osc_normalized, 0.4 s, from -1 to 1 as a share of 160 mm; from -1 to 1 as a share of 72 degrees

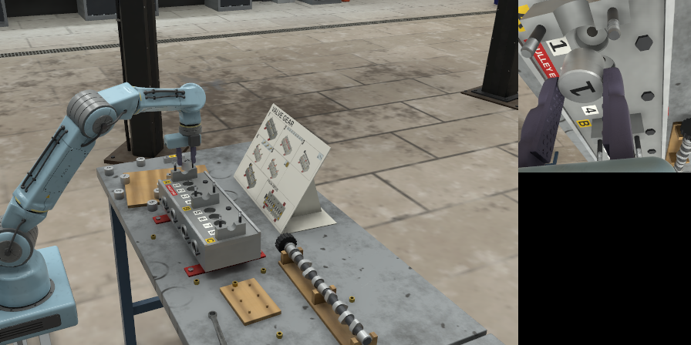R 596 85 188, -1 0 -100, 100 -1 -1, 31. Base. Camera 71 -1447 922, 40 81 -43, 90 -44 1

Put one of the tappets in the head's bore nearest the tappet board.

[0.000, -0.021, -0.176, -0.005, 0.003, 0.004, 1.00, 0.000, 0.000, 0.000]
